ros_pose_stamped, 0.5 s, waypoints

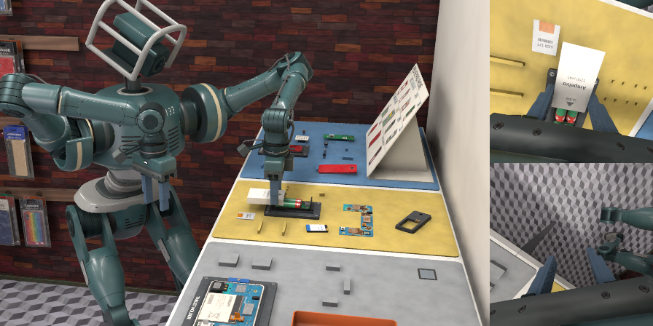R 412 -133 91, 0 0 -100, -98 -20 0, 50. L 453 192 45, -6 6 -100, -72 69 8, 53. Base. Camera 1673 -726 716, -78 52 -36, 56 83 0
right_pose: {position: {x: 0.4125, y: -0.1330, z: 0.0911}, orientation: {x: -0.773, y: 0.634, z: 0.000, w: 0.001}}
right_gripper: {position: 0.0500}
left_pose: {position: {x: 0.4530, y: 0.1923, z: 0.0446}, orientation: {x: 0.393, y: -0.919, z: -0.039, w: 0.014}}
left_gripper: {position: 0.0531}
base: {forward: 0.0000, left: 0.0000, turn_left: 0.000}

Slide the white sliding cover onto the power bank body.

right_pose: {position: {x: 0.4128, y: -0.1325, z: 0.0910}, orientation: {x: -0.773, y: 0.634, z: -0.001, w: 0.004}}
right_gripper: {position: 0.0493}
left_pose: {position: {x: 0.4508, y: 0.1962, z: 0.0326}, orientation: {x: 0.393, y: -0.920, z: -0.006, w: -0.001}}
left_gripper: {position: 0.0462}
base: {forward: 0.0001, left: 0.0001, turn_left: 0.000}
